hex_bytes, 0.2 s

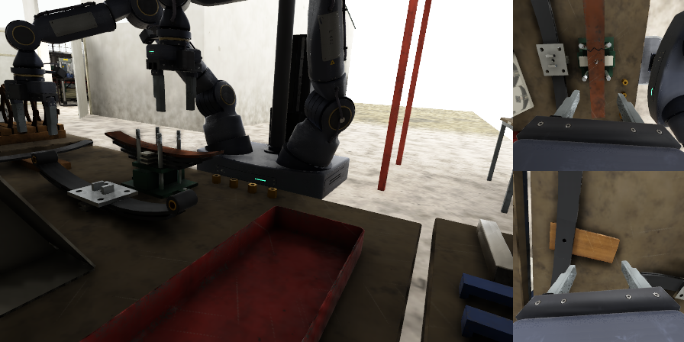R -568 146 803, 0 100 0, 98 0 -21, 85. L -175 58 695, 1 100 0, 62 0 79, 70. Base. Camera 258, 1 28 96, 100 -5 0

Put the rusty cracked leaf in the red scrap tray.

8F55E98227FB800A1139E9587D285A8028067225D1800800800
